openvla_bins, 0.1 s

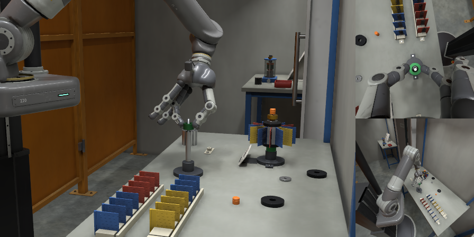R 34 7 1354, -19 95 -23, -90 -8 42, 25, tips 0 -24 175, 30 106 172, 0 24 177, -30 106 172. Base. Camera 1296, 0 -98 -20

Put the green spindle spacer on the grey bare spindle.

128 136 129 128 128 128 18 128 128 128 128 128 128 128 128 128 128 128 128 128 128 128
